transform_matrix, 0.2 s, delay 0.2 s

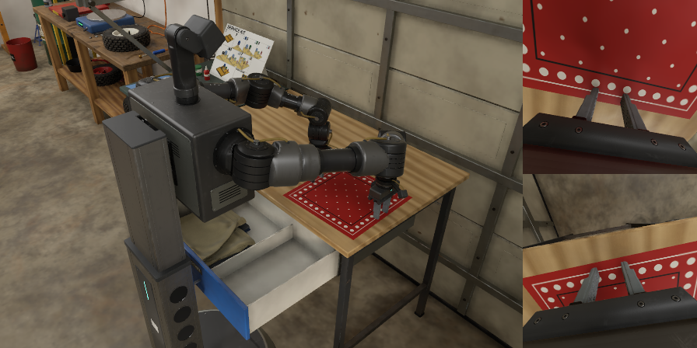R 609 -270 173, 0 0 -100, -100 -5 0, 40. L 593 35 173, 0 0 -100, -100 -5 0, 41. Base. Camera -502 -1026 1226, 51 65 -56, 78 -63 -3
right matrix: 0.048 -0.999 -0.002 0.609 -0.999 -0.048 -0.003 -0.270 0.003 0.002 -1.000 0.173; gripper: 0.040
left matrix: 0.049 -0.999 -0.004 0.593 -0.999 -0.049 -0.004 0.035 0.004 0.004 -1.000 0.173; gripper: 0.041
base: 0.000 0.000 0.000

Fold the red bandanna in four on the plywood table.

right matrix: 0.048 -0.999 -0.002 0.609 -0.999 -0.048 -0.003 -0.269 0.003 0.002 -1.000 0.170; gripper: 0.037
left matrix: 0.049 -0.999 -0.004 0.593 -0.999 -0.049 -0.004 0.035 0.004 0.004 -1.000 0.169; gripper: 0.037
